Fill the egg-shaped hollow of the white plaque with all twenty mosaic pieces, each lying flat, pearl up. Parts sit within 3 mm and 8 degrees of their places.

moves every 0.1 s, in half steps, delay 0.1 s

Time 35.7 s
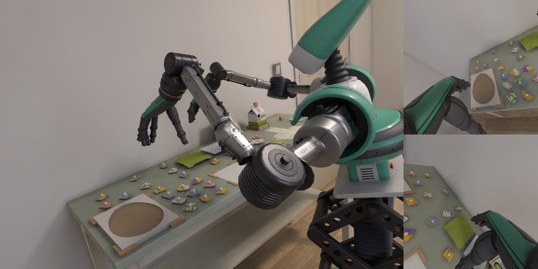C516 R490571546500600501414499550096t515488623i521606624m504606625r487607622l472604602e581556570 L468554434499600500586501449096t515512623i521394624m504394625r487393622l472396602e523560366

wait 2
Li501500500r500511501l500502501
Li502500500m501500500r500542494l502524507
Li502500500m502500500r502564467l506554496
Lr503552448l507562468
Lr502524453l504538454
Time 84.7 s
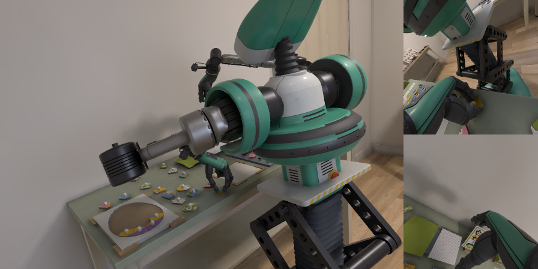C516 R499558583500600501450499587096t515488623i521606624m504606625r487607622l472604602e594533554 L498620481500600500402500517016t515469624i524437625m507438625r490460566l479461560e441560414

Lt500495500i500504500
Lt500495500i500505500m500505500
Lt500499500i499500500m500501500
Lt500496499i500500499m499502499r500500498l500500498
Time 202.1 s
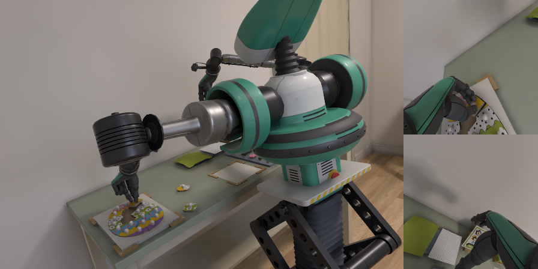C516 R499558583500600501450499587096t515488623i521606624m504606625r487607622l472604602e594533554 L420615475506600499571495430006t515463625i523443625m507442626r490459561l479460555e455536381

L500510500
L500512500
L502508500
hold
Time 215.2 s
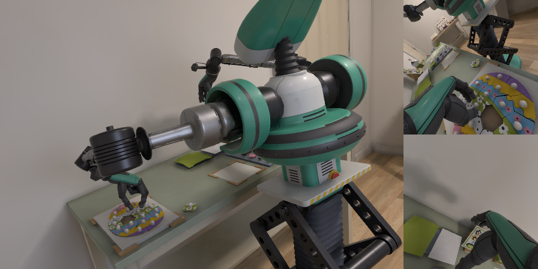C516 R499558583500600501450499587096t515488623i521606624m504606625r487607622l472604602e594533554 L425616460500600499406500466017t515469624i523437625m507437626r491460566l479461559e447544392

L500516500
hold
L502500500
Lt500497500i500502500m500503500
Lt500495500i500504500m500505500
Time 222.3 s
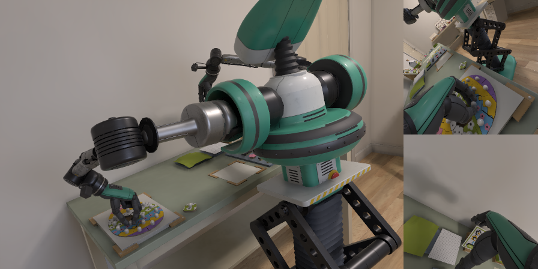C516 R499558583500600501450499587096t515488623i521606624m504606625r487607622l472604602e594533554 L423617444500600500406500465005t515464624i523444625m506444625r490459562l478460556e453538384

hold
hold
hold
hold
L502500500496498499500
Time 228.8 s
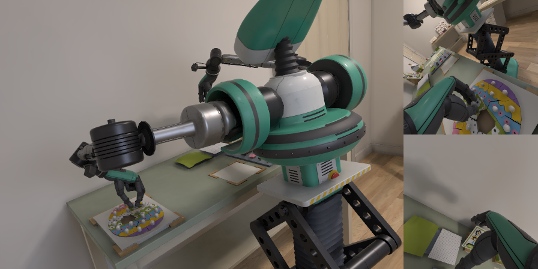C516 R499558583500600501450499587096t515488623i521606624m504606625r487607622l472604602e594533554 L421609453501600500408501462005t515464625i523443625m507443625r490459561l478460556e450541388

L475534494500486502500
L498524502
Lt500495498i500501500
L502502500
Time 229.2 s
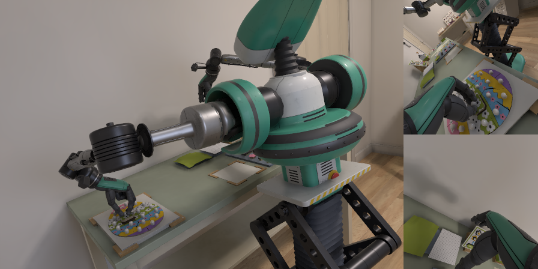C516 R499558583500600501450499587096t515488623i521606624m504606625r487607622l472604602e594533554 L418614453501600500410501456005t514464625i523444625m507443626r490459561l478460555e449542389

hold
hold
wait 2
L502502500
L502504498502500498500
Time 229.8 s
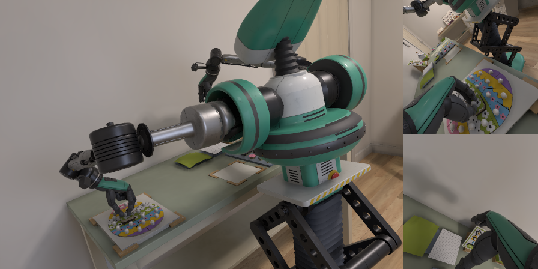C516 R499558583500600501450499587096t515488623i521606624m504606625r487607622l472604602e594533554 L418614453501600500410500456005t514464624i524443626m507443626r490459561l478460555e449542389

L502508498
L500510500
L500512500
L500512500
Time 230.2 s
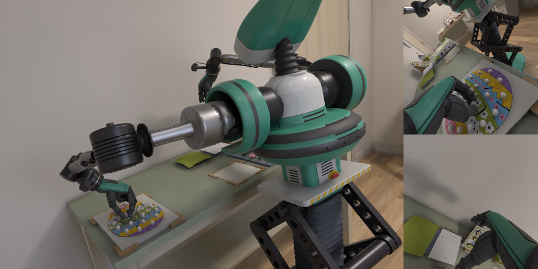C516 R499558583500600501450499587096t515488623i521606624m504606625r487607622l472604602e594533554 L418616453501600501410502456005t514464624i524443626m507443626r490459561l478460555e449542390

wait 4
L500500500
hold
hold
L500500500500500498500
L498500502499500496500
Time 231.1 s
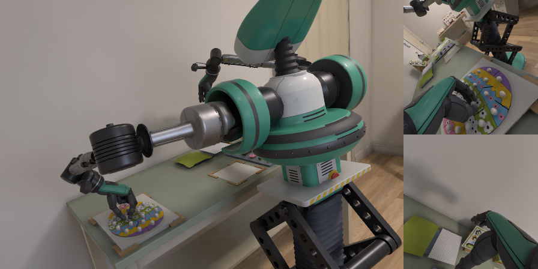C516 R499558583500600501450499587096t515488623i521606624m504606625r487607622l472604602e594533554 L418617453501600501410502456005t514464624i524443626m507443626r490459561l478460555e448543390

hold
L500500500t501497499
Lt500499500i500501500m500501500
Lt500501500i500499500m500499500
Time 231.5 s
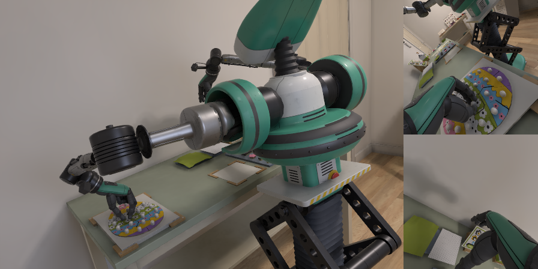C516 R499558583500600501450499587096t515488623i521606624m504606625r487607622l472604602e594533554 L418618453503600501410503456006t515464624i524443626m507443626r490459561l478460555e448543391

Lt500501500i500498500m500498500
Lt500502500i500497500m500498500
Lt500502500i500497500m500497500
Lt500504500i500495500m500496500r500500501l500500501
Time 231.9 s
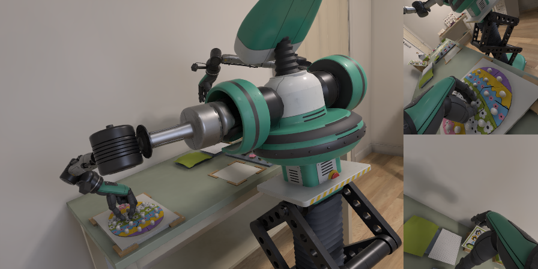C516 R499558583500600501450499587096t515488623i521606624m504606625r487607622l472604602e594533554 L418618453503600501410503456010t515466624i524441626m507441626r490459561l478460555e448543391

Lr500500502l500501502
Lr500501503l501501503
Lr500501503l501501503
L500496500r500501503
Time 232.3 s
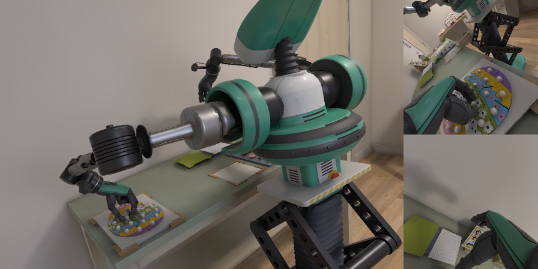C516 R499558583500600501450499587096t515488623i521606624m504606625r487607622l472604602e594533554 L418618453503600501410503456017t514469624i524437626m507437626r490459563l479460558e448543391

L500476500500498500500
L498450502500490500500i500501500l500500501
L486412509500474502500r500500501e513486478
L471390518500458502500
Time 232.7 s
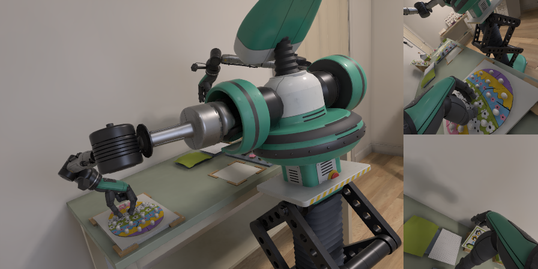C516 R499558583500600501450499587096t515488623i521606624m504606625r487607622l472604602e594533554 L417611453503600500413503452017t515469624i524437626m507437626r490460565l479461559e450541388

L448398531499452504500
L430428540497454503500
L436462541497466503500
L452486530500478502500
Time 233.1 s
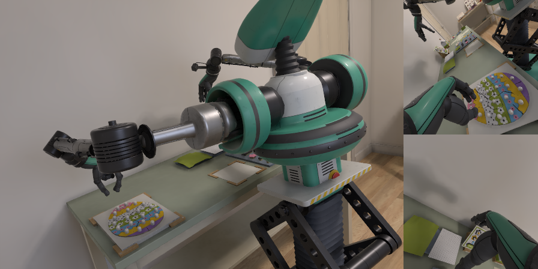C516 R500558583500600501450499587096t515488623i521606624m504606625r487607622l472604602e594533554 L406592459501600500432501427017t515469624i524437626m507437626r490460566l479461560e448542391

L477498513
L493500503
hold
L502500500500500500500
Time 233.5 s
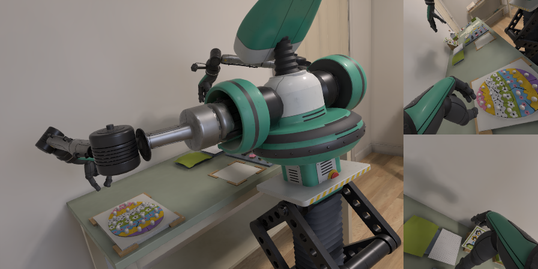C516 R499558583500600501450499587096t515488623i521606624m504606625r487607622l472604602e594533554 L402592462500600500437500422017t515469624i524437626m507437626r490460566l479461560e447543393

L500500500
hold
hold
hold
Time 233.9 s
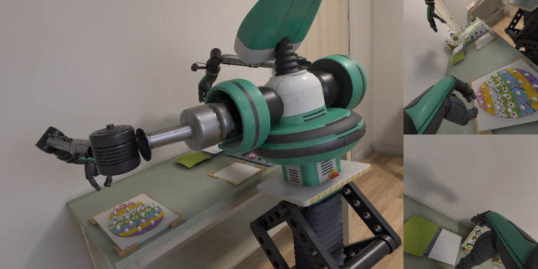C516 R499558583500600501450499587096t515488623i521606624m504606625r487607622l472604602e594533554 L402592462500600500437500422017t515469624i524437626m507437626r490460566l479461560e447543393

hold
hold
hold
hold
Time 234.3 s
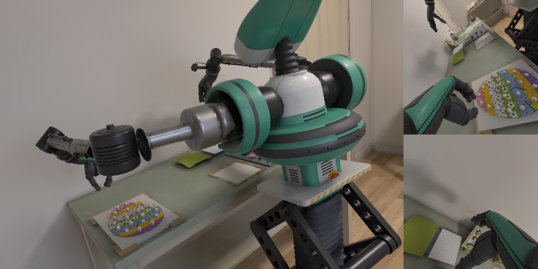C516 R499558583500600501450499587096t515488623i521606624m504606625r487607622l472604602e594533554 L402592462500600500437500422017t515469624i524437626m507437626r490460566l479461560e447543393

hold
hold
hold
hold
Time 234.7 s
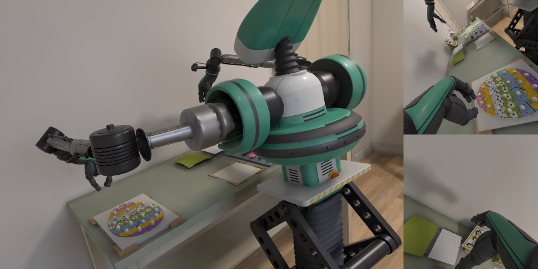C516 R499558583500600501450499587096t515488623i521606624m504606625r487607622l472604602e594533554 L402592462500600500437500422017t515469624i524437626m507437626r490460566l479461560e447543393

done
